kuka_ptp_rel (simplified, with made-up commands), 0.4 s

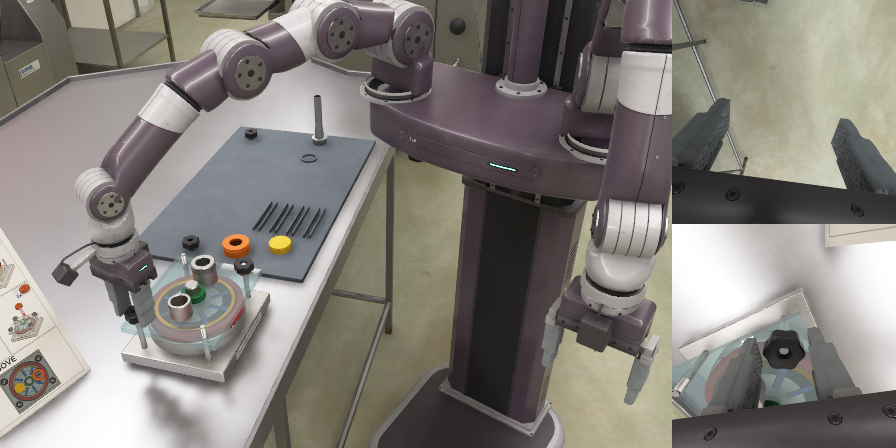R joints 16 75 10 42 0 53 158, 591 -344 913, 0 0 -100, 11 -99 0, 43. L joints 21 26 27 108 0 19 -21, 377 311 993, 0 0 -100, 0 100 0, 94. Torso joints 828. Base. Camera 1026 430 1630, -64 -52 -56, -61 79 -3

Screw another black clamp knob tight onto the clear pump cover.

R: PTP_REL {A1 -0.08, A2 -0.30, A3 0.30, A4 0.38, A5 -0.29, A6 -0.43, A7 -44.08}
